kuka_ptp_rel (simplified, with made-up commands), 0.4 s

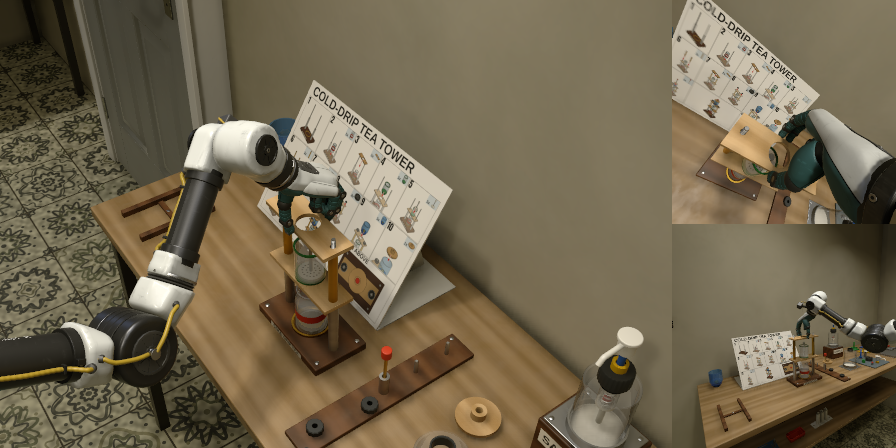R joints 47 32 78 6 -93 29, 565 -527 271, 1 -1 -100, 72 -69 1, 54, tips 14 9 124, 23 78 126, 6 78 125, -10 43 57, -22 41 52. Torso joints 379. Base. Camera -387 -773 1148, 72 15 -67, 21 -98 0

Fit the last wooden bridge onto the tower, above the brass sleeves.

PTP_REL {A1 -0.52, A2 0.01, A3 -0.24, A4 0.08, A5 0.70, A6 0.20}
GRIP(39.1)
SET_thumb({thumb_x 1.5, thumb_y 0.0, thumb_z 0.7})
